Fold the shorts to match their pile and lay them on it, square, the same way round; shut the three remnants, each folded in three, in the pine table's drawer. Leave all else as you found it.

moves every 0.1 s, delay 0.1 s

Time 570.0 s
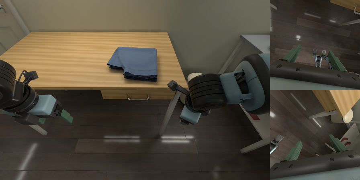C549 R554606312518593532550463579088e614527281 L434597300507599514600493498088e363540255 E500549

hold
R501500500
hold
hold
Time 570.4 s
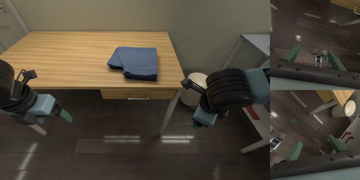C549 R559602307519594528555466577088e620525275 L434597300507599514600493498088e363540255 E500549

hold
hold
hold
hold
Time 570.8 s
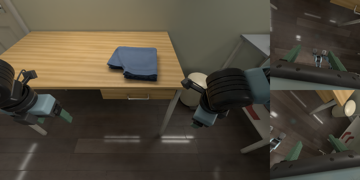C549 R559602307520594527555466577088e620525275 L434597300507599514600493498088e363540255 E500549

hold
hold
hold
hold
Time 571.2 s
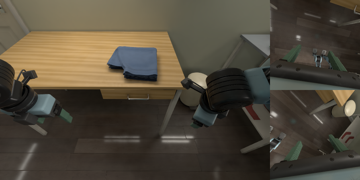C549 R559602307520594527555466577088e620525275 L434597300507599514600493498088e363540255 E500549

hold
hold
hold
hold
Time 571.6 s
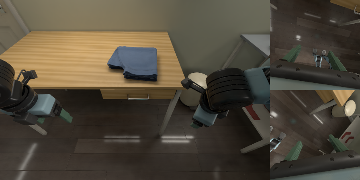C549 R559602307520594527555466577088e620525275 L434597300507599514600493498088e363540255 E500549

done
